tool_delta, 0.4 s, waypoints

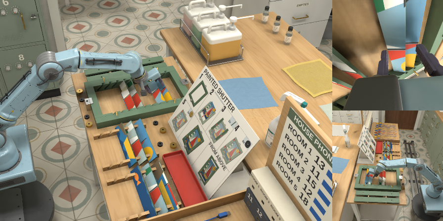R -55 1098 1349, 40 90 14, 85 -43 30, 57. Base. Camera 1968, 1 67 74, 100 -2 0

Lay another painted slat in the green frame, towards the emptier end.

R463472454500500500499 B500500500
